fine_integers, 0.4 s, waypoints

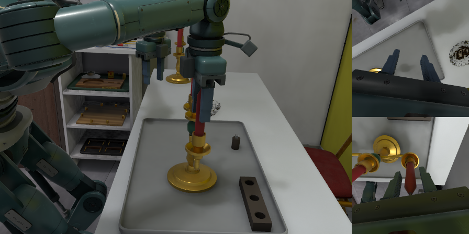R 480 -329 251, 0 0 -100, 18 -98 0, 40. L 389 70 191, 0 0 -100, 71 70 0, 48. Base. Camera 372 -948 519, 8 91 -41, 100 -7 4
47950,-32902,25054,31284,2831,73,4003,38866,6958,19136,-12098,-28969,-43,4762,0,0,0

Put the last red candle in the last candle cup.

47469,-33023,31286,31281,2827,68,4003,38851,6963,19120,-12100,-28968,-42,4762,5,-5,0
